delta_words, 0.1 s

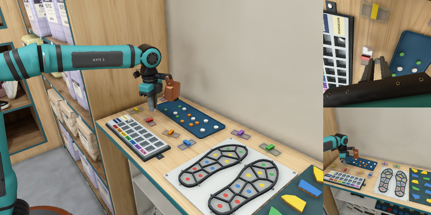R -69 467 910, 0 100 1, 51 -1 86, 16. Camera 523, -3 46 89, 100 7 0

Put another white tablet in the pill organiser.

R left 51 down 4 near 45 tipaway 0 close 16
